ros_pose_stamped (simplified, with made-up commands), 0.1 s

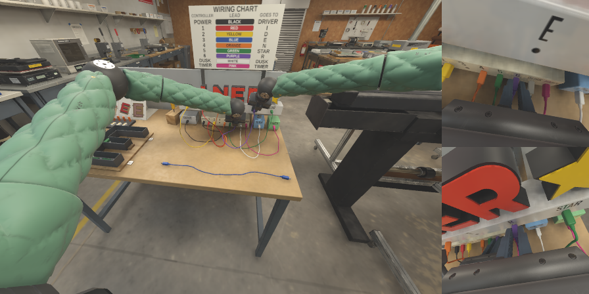R 960 -68 1013, 63 14 -77, 0 -99 -17, 12. L 961 36 912, 63 1 -77, 0 -100 -1, 12. Base. Head 8 38. Camera 147 11 1372, 77 11 -62, 14 -99 0
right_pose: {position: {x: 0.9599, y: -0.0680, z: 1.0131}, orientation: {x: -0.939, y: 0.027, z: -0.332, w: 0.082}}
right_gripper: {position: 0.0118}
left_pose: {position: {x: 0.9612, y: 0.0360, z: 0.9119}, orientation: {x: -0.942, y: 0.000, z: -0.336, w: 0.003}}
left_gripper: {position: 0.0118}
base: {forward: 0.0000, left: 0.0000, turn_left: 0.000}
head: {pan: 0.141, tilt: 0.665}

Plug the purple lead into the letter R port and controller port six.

right_pose: {position: {x: 0.9668, y: -0.0677, z: 1.0135}, orientation: {x: -0.936, y: 0.027, z: -0.340, w: 0.083}}
right_gripper: {position: 0.0000}
left_pose: {position: {x: 0.9667, y: 0.0366, z: 0.9114}, orientation: {x: -0.940, y: -0.001, z: -0.341, w: 0.002}}
left_gripper: {position: 0.0000}
